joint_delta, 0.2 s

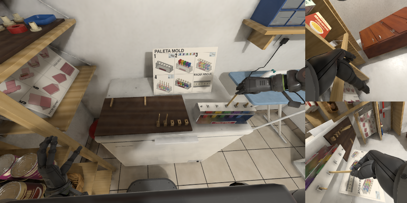R joints 85 93 -87 98 130 -55 -95, 466 -425 213, 47 -1 -88, 20 98 10, 0, tips 13 33 105, 15 43 105, 6 37 54, -8 36 48, -18 34 44. L joints -61 8 12 136 16 53 21, 262 269 215, 99 -15 6, 1 -30 -95, 81, tips 13 10 103, 18 -89 104, 3 -90 105, -11 -90 102, -24 -88 86. Torso joints 770. Base. Head -3 50. Camera 127 -5 586, 64 -3 -77, -5 -100 0

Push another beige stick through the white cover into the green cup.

R498501498501501502497500t502510497i500497499m500500501r500500500l500500500 Lt500500500i500500500m500500500r500500500 B500500500 E501500
